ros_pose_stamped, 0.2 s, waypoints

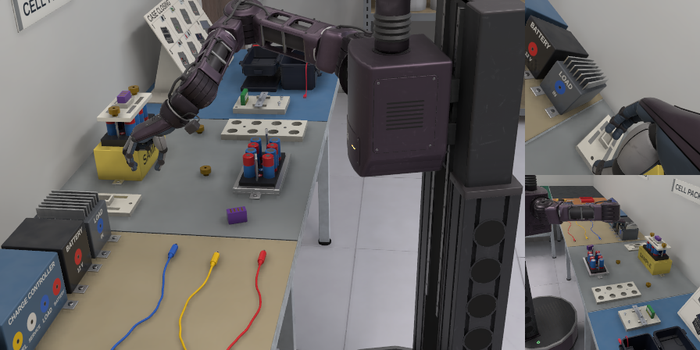R 530 -146 901, 17 -6 -98, 99 0 17, 35, tips 13 15 105, 20 63 105, 5 63 105, -8 33 55, -18 32 50. Base. Camera 360 1212 1562, -5 -89 -46, -100 8 -5
pose: {position: {x: 0.5302, y: -0.1464, z: 0.9007}, orientation: {x: 0.707, y: 0.701, z: 0.038, w: 0.082}}
gripper: {position: 0.0348}
thumb: {thumb_x: 0.0126, thumb_y: 0.0154, thumb_z: 0.1045}
index: {index_x: 0.0199, index_y: 0.0629, index_z: 0.1054}
middle: {middle_x: 0.0053, middle_y: 0.0629, middle_z: 0.1055}
ring: {ring_x: -0.0083, ring_y: 0.0335, ring_z: 0.0554}
little: {little_x: -0.0180, little_y: 0.0324, little_z: 0.0497}
base: {forward: 0.0000, left: 0.0000, turn_left: 0.000}

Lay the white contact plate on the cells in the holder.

pose: {position: {x: 0.5994, y: -0.1814, z: 0.8757}, orientation: {x: 0.733, y: 0.677, z: 0.035, w: 0.061}}
gripper: {position: 0.0358}
thumb: {thumb_x: 0.0127, thumb_y: 0.0151, thumb_z: 0.1045}
index: {index_x: 0.0196, index_y: 0.0637, index_z: 0.1053}
middle: {middle_x: 0.0054, middle_y: 0.0628, middle_z: 0.1055}
ring: {ring_x: -0.0084, ring_y: 0.0335, ring_z: 0.0549}
little: {little_x: -0.0178, little_y: 0.0324, little_z: 0.0497}
base: {forward: 0.0000, left: 0.0001, turn_left: 0.000}
